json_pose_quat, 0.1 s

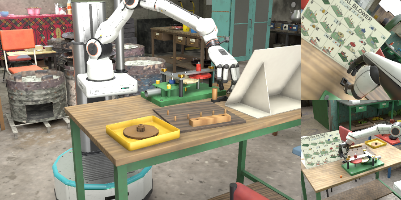R 672 444 34, 0 -1 -100, 99 12 0, 41, tips 21 36 177, 33 97 178, 9 98 178, -14 57 94, -30 56 85. Base. Camera 1936 -417 440, -89 34 -29, 36 93 -1
{"arm": {"position": [0.672, 0.444, 0.034], "rotation": [0.002, 0.663, 0.748, -0.003], "gripper": 0.041, "thumb": [0.021, 0.036, 0.177], "index": [0.033, 0.097, 0.178], "middle": [0.009, 0.098, 0.178], "ring": [-0.014, 0.057, 0.094], "little": [-0.030, 0.056, 0.085]}, "base": [0.000, 0.000, 0.000]}

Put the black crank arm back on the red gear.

{"arm": {"position": [0.671, 0.444, 0.008], "rotation": [0.002, 0.664, 0.748, -0.002], "gripper": 0.032, "thumb": [0.021, 0.041, 0.177], "index": [0.033, 0.092, 0.178], "middle": [0.009, 0.094, 0.178]}}
